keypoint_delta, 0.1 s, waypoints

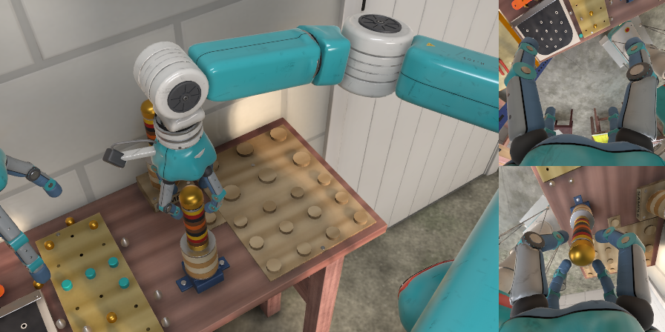R -96 613 494, 1 100 0, 52 -1 85, 49, tips 0 -32 123, 32 0 123, 0 31 123, -31 0 123. L -262 445 313, 0 100 0, 61 0 79, 126, tips 0 73 123, 73 0 123, 0 -73 123, -73 0 123. Camera 819, -1 74 67, 100 2 0

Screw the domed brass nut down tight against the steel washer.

R501500501543499494453500504t500500500i500500500m500500500r499500500 L500500500
